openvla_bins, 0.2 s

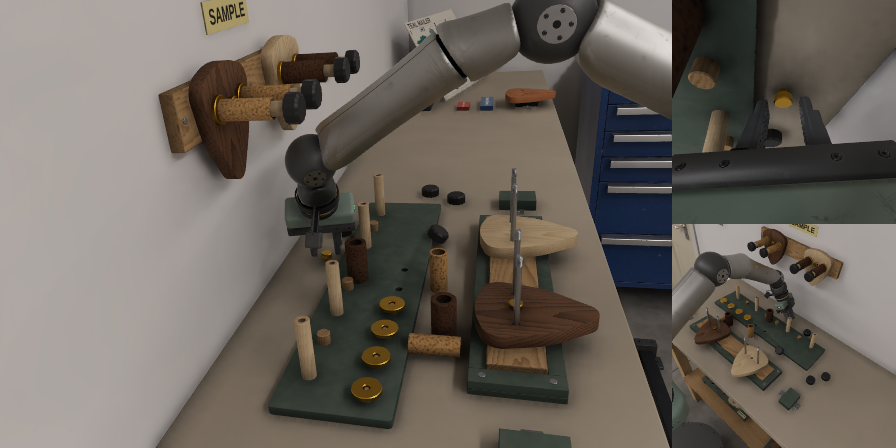R -18 42 998, 8 60 80, -100 9 3, 31. Base. Camera 482, -9 -90 -42

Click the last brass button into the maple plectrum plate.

128 128 127 128 128 128 0 128 128 128
